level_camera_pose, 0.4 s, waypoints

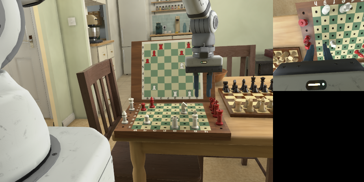R 206 221 709, 0 100 0, -99 0 17, 27. Base. Camera 1075, -2 27 96, 100 7 0
R552555427500600500401500517027 B500500500

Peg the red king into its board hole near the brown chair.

R562555422500600499401500517027
